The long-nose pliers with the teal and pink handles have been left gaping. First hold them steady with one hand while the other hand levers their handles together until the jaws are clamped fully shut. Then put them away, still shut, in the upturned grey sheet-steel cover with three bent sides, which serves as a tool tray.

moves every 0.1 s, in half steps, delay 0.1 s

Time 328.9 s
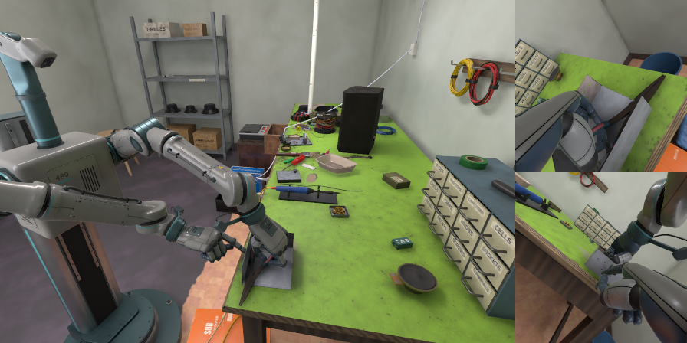C525 R473627383540591492590459482000t533578594i529611616m506529574r492526569l481529564e373548345 L503625376492598516414485548000t517463604i519443604m507468570r492471564l483469557e420556433

R506500500 L500498500
R511500501 L500496500
R511500501
R510500499
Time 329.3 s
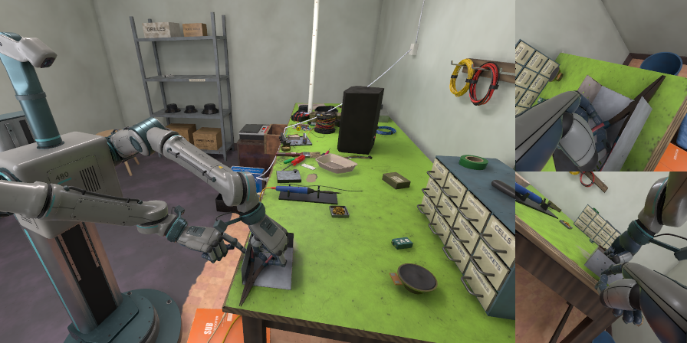C525 R474627383540591492590459482000t533578594i529610616m506529574r492526569l481529564e374548346 L503624376492598516414485548000t517463604i519443604m507468570r492471564l483469557e420556433

R508500499
R508502499
hold
R501502497i501503499
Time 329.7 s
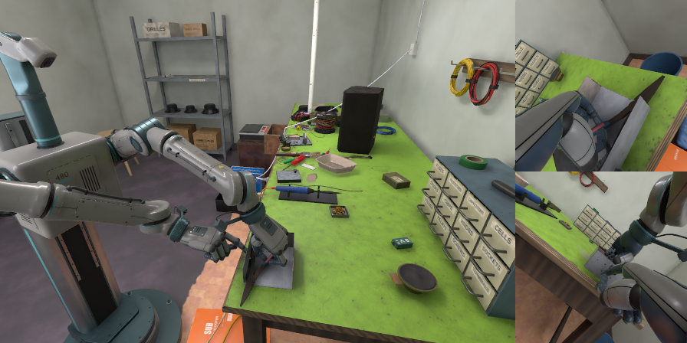C525 R476627383540591492589459482000t533578594i528608617m506529574r492526569l481529564e374549346 L503624376492598516414485548000t517463604i519443604m507468570r492471564l483469557e420556433

R492502494i501504498
R485500492
R487500494
R495500497i499500500
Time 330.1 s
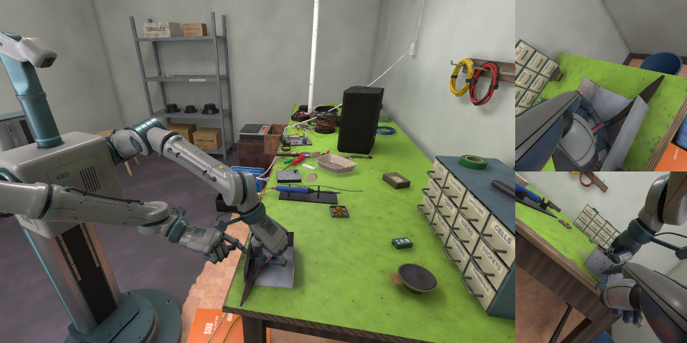C525 R474627382540591492589459482000t533578594i529611615m506529574r492526569l481529564e373548345 L503624376492598516414485548000t517463604i519443604m507468570r492471564l483469557e420556433

Ri500499501
hold
L500500500500500500500t505478482i503514493
L500502500t502492495i501505498r500500499
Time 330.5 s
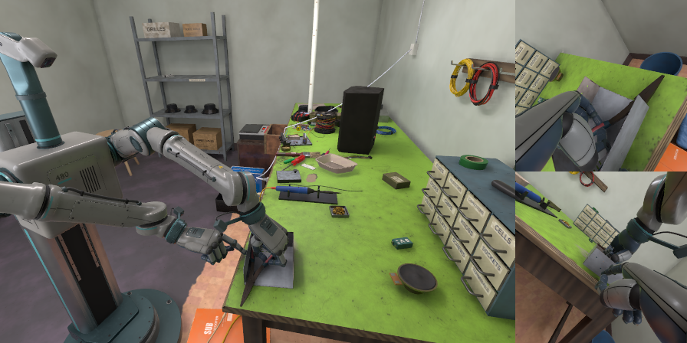C525 R474627382540591492590459482000t533578594i529611616m506529574r492526569l481529564e373548345 L503624376492598516414485548000t517463604i519443604m507468570r492471564l483469557e419556433

L500504500t500501500i500499500r500500501
L500504500t500503499i500497500r499500500
Lt500505500i499496500r500500499
Lt500506501i499494501m500499507r500500504l500500506
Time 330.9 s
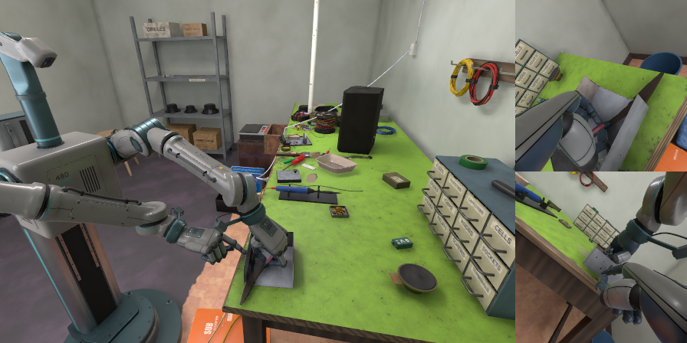C525 R474627382540591492590459482000t533578594i529610616m506529574r492526569l481529564e373548345 L503625376492598516414485548000t517464604i519441604m507468570r492471565l483469557e420556433

Lt500502500i499496501m500499506r500501506l500500505
Li500499500m500498511r499498509l499499509
L500498500m500498506r499498506l499499506
L500488500m500497505r499498505l500500503
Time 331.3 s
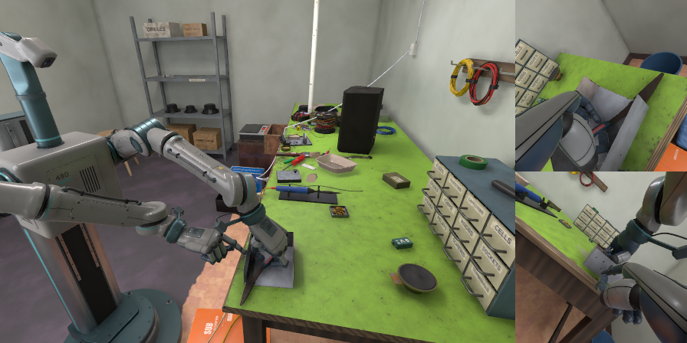C525 R474627382540591492590459482000t533578594i529610616m506529574r492526569l481529564e373548345 L503625376492598516414485548003t517469604i518436605m507467577r492471572l483469563e420556433

L500476500m500499503r500499503l500499502
L502462499m500499503r500499503l500499504
L504448501l500499504
R499500498 L507430502m499499503
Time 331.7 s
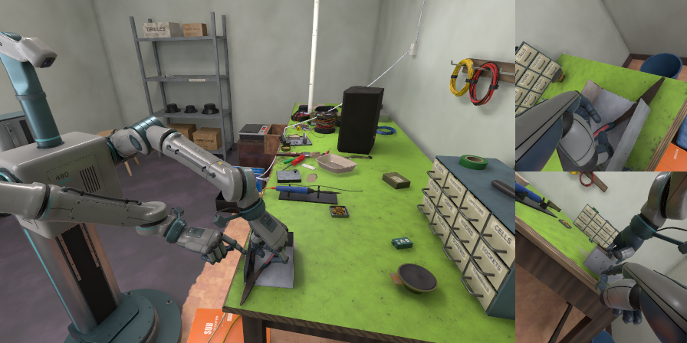C525 R474627382540591492590459482000t533578594i529610616m506529574r492526569l481529564e373548345 L503620376492598516414485548003t517468604i518436605m507464583r491469577l482468568e419555434

R499498498 L510420509499502498500
R499496496501502502500 L511428532495504491500l500500501
R499496496501504502500 L514442559491506486500t500506500i499494501m500500502
R499496498 L514460578488510483500t499511501i498488500
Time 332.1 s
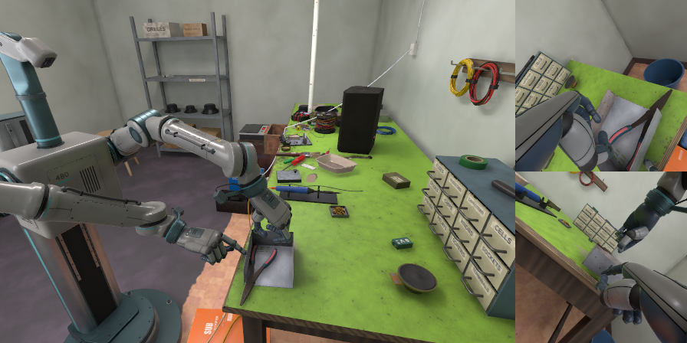C525 R474627381539592492590460481000t533578594i529610616m506529574r492526569l481529564e373548345 L506605379495599515414488550003t517468604i518436605m506464585r491468579l482468570e418547437

R499498498501502502500 L514472584487512481500t499510501
R499498496501502504500 L515478588487510481500
R498496494501504502500 L515478588487510481500
R499496496499504503500 L515478588487512479500
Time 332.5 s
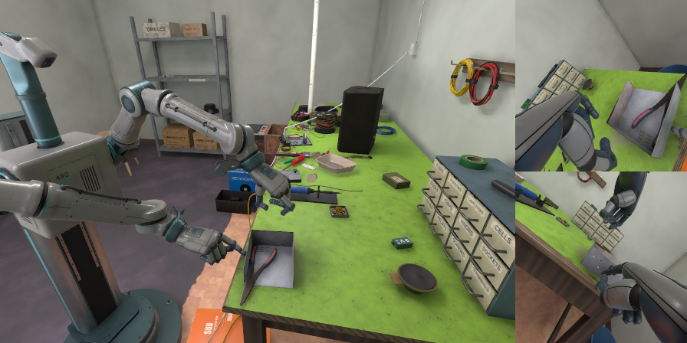C525 R473627380538592492590461479000t533578594i529610616m506529574r492526569l481529564e372547345 L509597397510599505418505557020t516479605i517425605m506464587r491468579l482468570e413530450

R499498496 L514480584487512481500
R501498497501502502500 L511482576488510483500
R501498497 L510484562491508486500
R503498497 L508488548494506489500
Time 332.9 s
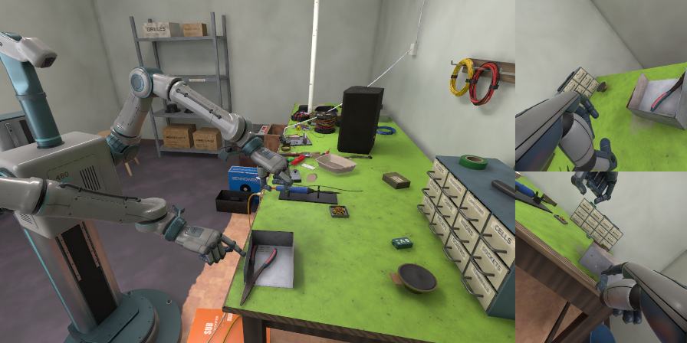C525 R473626380536593491590463477000t533578594i529610616m506529574r492526569l481529564e372546345 L513592414525597495425523562020t516479605i517424605m506464587r491468579l482468570e413522472

L507494533496504493500
R502500499 L504496518
hold
L500500500500500500500
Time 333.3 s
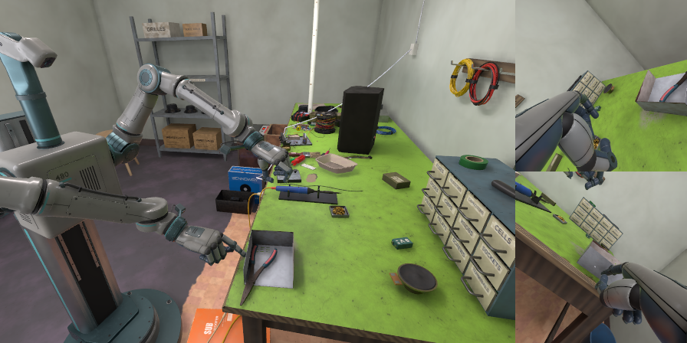C525 R473626379536593491590463477000t533578594i529610616m506529574r492526569l481529564e372546346 L515590422530595490428529563020t516479605i517424605m506464587r491468579l482468570e414522483

hold
R500500500
hold
R504500499
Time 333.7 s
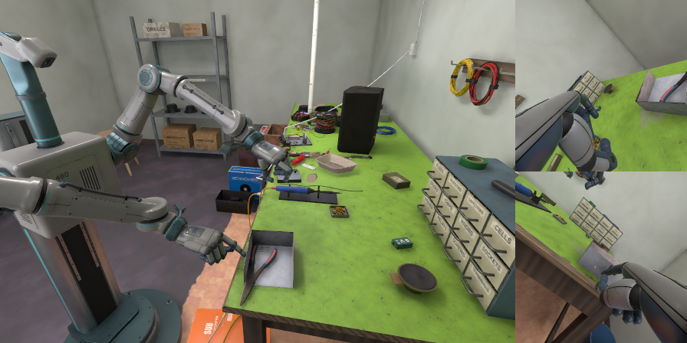C525 R473626379536593491590463477000t533578594i529610616m506529574r492526569l481529564e372546346 L515590422530595490428529563020t516479605i517424605m506464587r491468579l482468570e414522483

R507500496
R515502495
R525502492i500499500
R532500489
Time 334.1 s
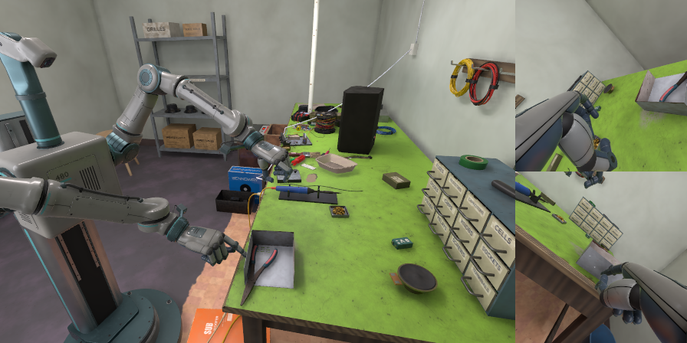C525 R475626379536593491590463477000t533578594i529610616m506529574r492526569l481529564e373547346 L515590422530595490428529563020t516479605i517424605m506464587r491468579l482468570e414522483

R535500486i499502499
R535500486i499502499
R534500488e515518506
R528500490i500502499e514518504
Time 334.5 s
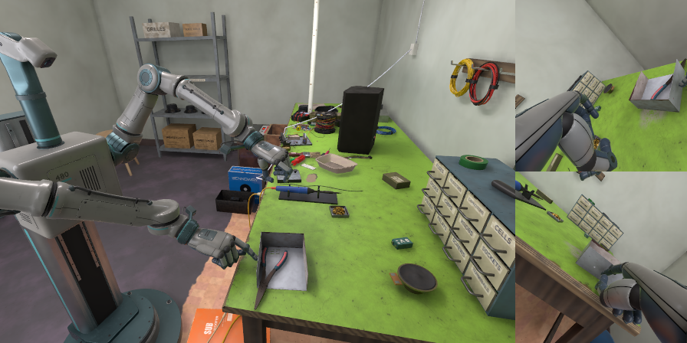C525 R482626376536593491590463477000t533578594i529609616m506529574r492526569l481529564e376549348 L515590422530595490428529563020t516479605i517424605m506464587r491468579l482468570e414522483

R521500493
R513500496
hold
R502500499
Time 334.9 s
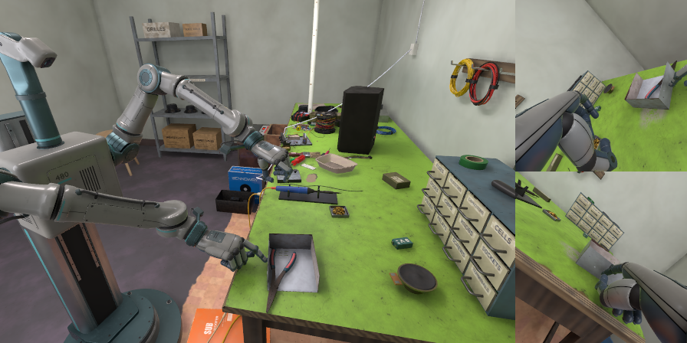C525 R487626374536593491590463477000t533578594i528610616m506529574r492526569l481529564e378551348 L515590422530595490428529563020t516479605i517424605m506464587r491468579l482468570e414522483

hold
Ri501502499
hold
R499500503500502500500
R496500506
R496500512i500501500
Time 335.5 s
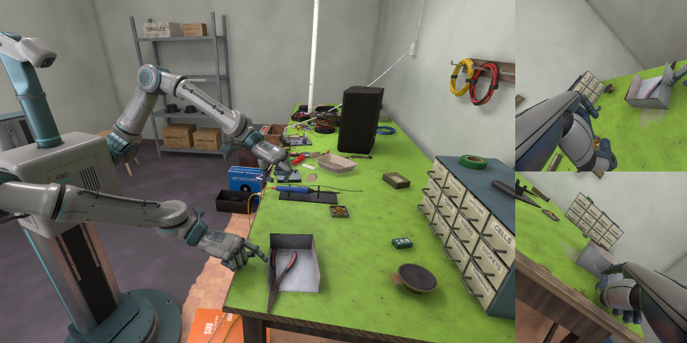C525 R487626375536593491590463476000t533578594i529611615m506529574r492526569l481529564e378552349 L515590422530595490428529563020t516479605i517424605m506464587r491468579l482468570e414522483

R499500515i500499501
R506500513
R513500502
R519500494
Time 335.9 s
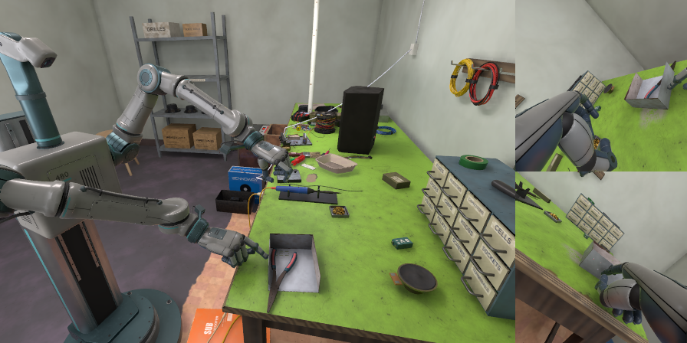C525 R488626377536593491590463476000t533578594i529610616m506529574r492526569l481529564e379551350 L515590422530595490428529563020t516479605i517424605m506464587r491468579l482468570e414522483

R526500489i499500500
R533500487i499500500
R540502482
R546500480
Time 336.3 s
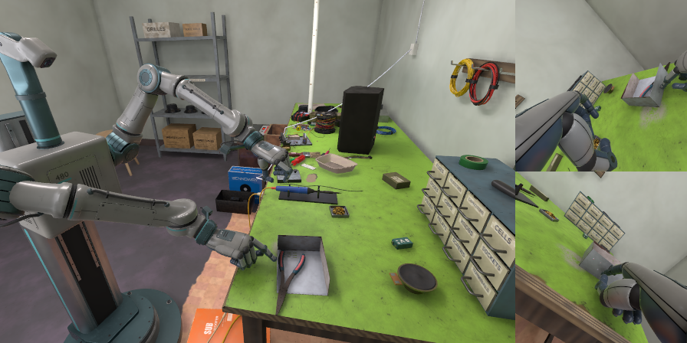C525 R494626375536593491590463476000t533578594i529609616m506529574r492526569l481529564e381553352 L515590422530595490428529563020t516479605i517424605m506464587r491468579l482468570e414522483

R548500480499500498500i500502499
R548500480
R544500481i500502498
R537500483i500502498
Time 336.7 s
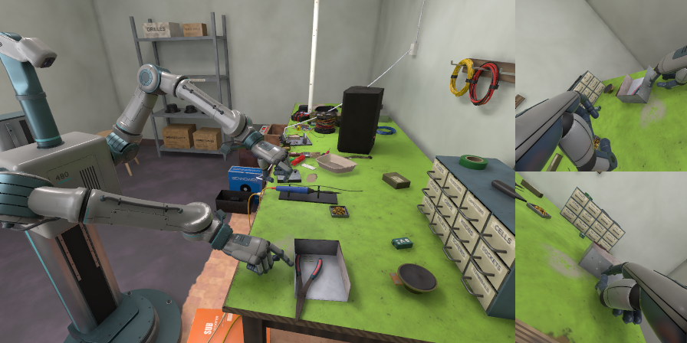C525 R504626370536593490590462477000t533578594i529610616m506529574r492526569l481529564e386559356 L515590422530595490428529563020t516479605i517424605m506464587r491468579l482468570e414522483

R528500488
R519500494
R513498494i501503499
R508500497
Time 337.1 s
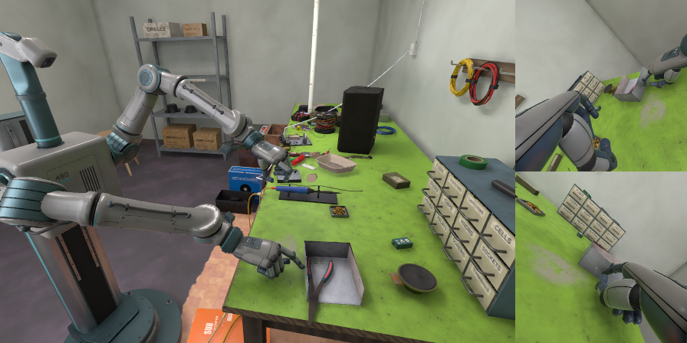C525 R509626368536593490590462477000t533578594i529611615m506529574r492526569l481529564e389564359 L515590422530595490428529563020t516479605i517424605m506464587r491468579l482468570e414522483

hold
R500500500
Ri500500501
hold
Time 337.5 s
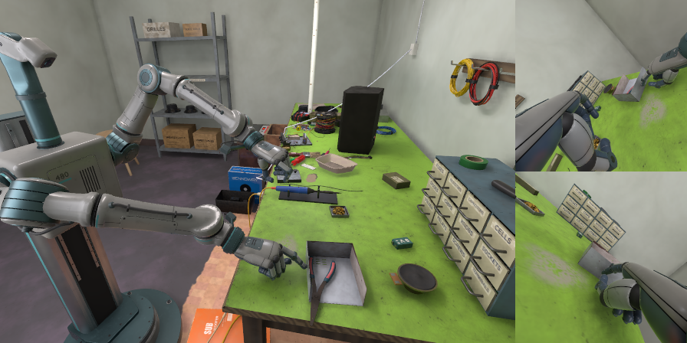C525 R510626368537593490590462477000t533578594i530612614m506529574r492526569l481529564e389564360 L515590422530595490428529563020t516479605i517424605m506464587r491468579l482468570e414522483

Ri499498501
R498500501i499499500
R479496505
R457490510501500502500i500499500e476464472
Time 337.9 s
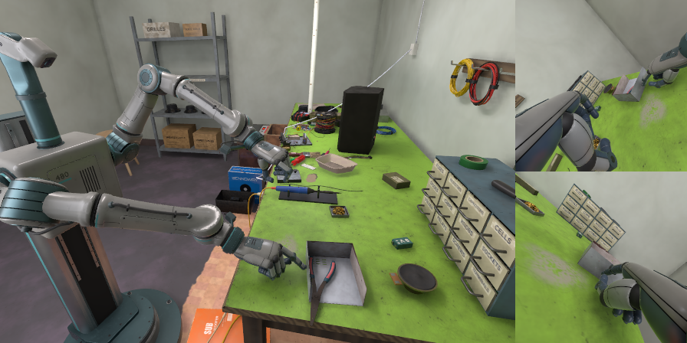C525 R509626368537593490589462477000t533578594i529611615m506529574r492526569l481529564e389564359 L515591422530595490428529563020t516479605i517424605m506464587r491468579l482468570e414522483

R434480510500500500500e461450458
R418472507499498496500e447442448
R413464500497496491500e436446443
R414460495497496486500
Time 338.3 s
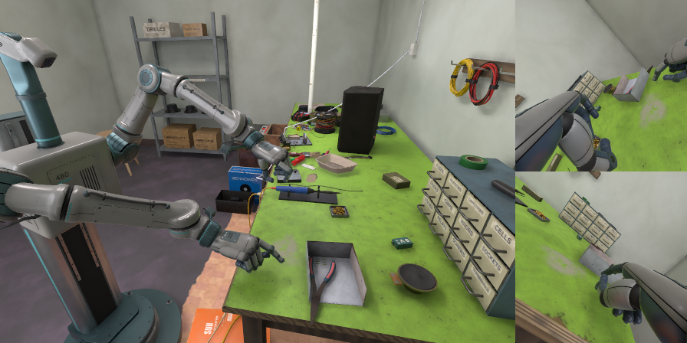C525 R495621369539591490589460478000t533578594i529610616m506529574r492526569l481529564e381554351 L515590422530595490428529563020t516479605i517424605m506464587r491468579l482468570e414522483

R415460491497494486500
R416460490497494486500
R426464493498496488500
R437470494497496491500
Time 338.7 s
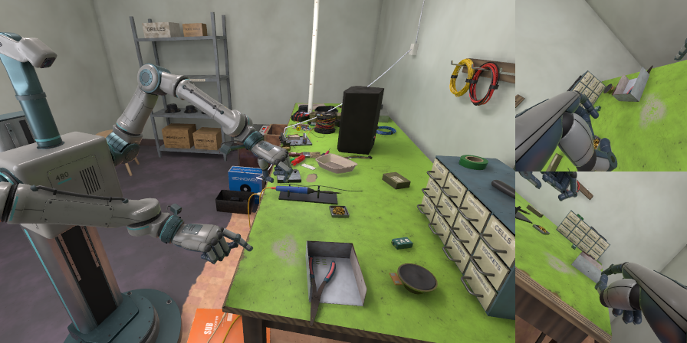C525 R477611368550586489584449482000t533578594i529610616m506529574r492526569l481529564e365546339 L515590422530595490428529563020t516479605i517424605m506464587r491468579l482468570e414522483

R454478495497496492500
R466486494e465502478
R482492498499500498500
hold
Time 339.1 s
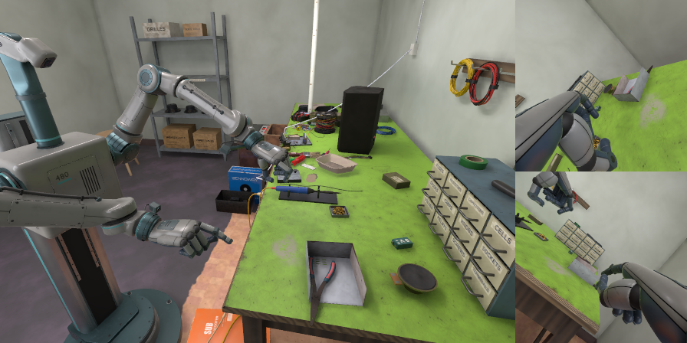C525 R468607367554583489582445484000t533578594i529610616m506529574r492526569l481529564e355544333 L515590422530595490428529563020t516479605i517424605m506464587r491468579l482468570e414522483

hold
hold
hold
hold
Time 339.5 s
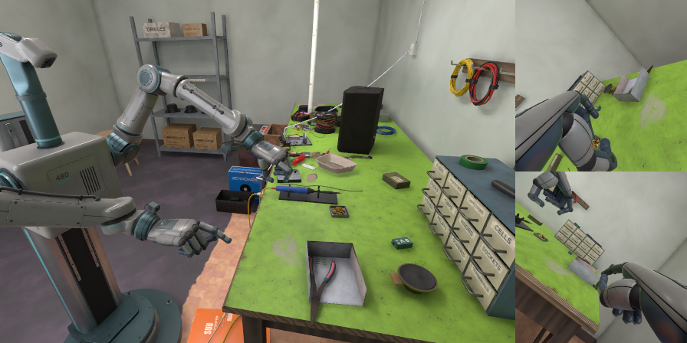C525 R467607367555583489582444484000t533578594i529610616m506529574r492526569l481529564e354544333 L515590422530595490428529563020t516479605i517424605m506464587r491468579l482468570e414522483

hold
hold
hold
hold
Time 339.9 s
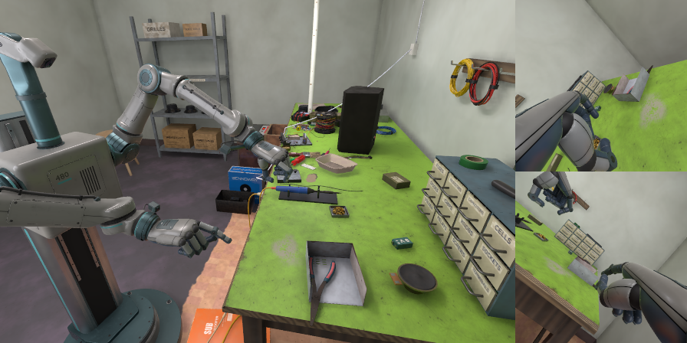C525 R467607367555583489582444484000t533578594i529610616m506529574r492526569l481529564e354544333 L515590422530595490428529563020t516479605i517424605m506464587r491468579l482468570e414522483

hold
